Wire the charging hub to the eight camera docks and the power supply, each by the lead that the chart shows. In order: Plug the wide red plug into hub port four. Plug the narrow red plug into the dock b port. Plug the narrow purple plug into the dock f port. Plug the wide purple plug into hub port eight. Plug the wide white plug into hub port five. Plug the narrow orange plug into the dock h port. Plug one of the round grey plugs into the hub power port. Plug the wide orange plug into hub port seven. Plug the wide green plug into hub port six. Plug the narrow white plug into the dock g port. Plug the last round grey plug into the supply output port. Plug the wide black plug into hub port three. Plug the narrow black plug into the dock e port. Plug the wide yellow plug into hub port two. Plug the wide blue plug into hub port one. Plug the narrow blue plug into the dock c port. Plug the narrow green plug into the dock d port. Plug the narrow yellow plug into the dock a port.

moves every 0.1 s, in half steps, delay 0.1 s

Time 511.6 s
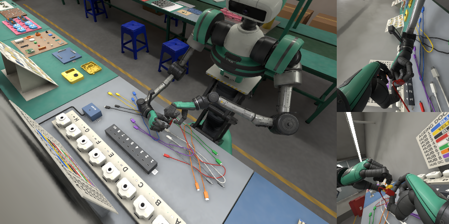C548 R510671385590520462476451416004t518533606i518560608m506545563r490542556l478542551e520665489 L508665387452568445588532464011t517471606i518435607m506456574r490460566l478461560e632649377

L495520503
L496516501
hold
L500504500
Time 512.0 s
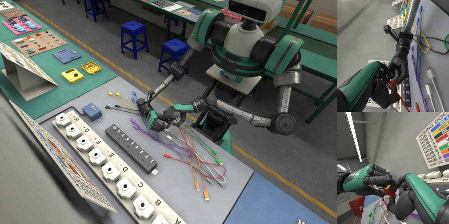C548 R510671385590520462476451416004t518533606i518560608m506545563r490542556l478542551e520665489 L507669387452568445587533464011t517471606i518435607m506456574r490460566l478461560e632651378

hold
hold
hold
Lt500498500i500502500
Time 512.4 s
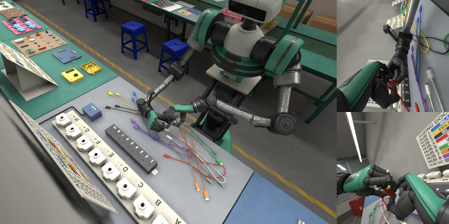C548 R510671385590520462476451416004t518533606i518560608m506545563r490542556l478542551e520665489 L508669387452568445587533464011t517471606i518435607m506456574r490460566l478461560e632651378

Lt500495500i500504500
Li500505500
Li500505500
Lt500498500i500505500
